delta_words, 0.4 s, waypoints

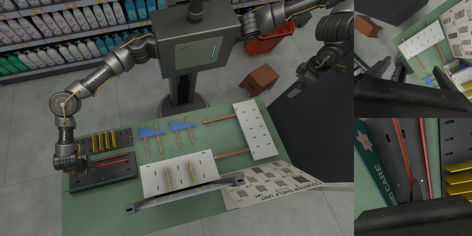R -489 1038 97, 0 100 -1, -24 1 97, 4. L 516 681 418, 0 100 0, -52 0 -85, 110. Base. Camera 1109, -1 93 36, 100 1 0

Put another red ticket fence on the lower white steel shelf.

R right 136 up 78 away 21 tipaway 0 close 4 L right 0 B500500500
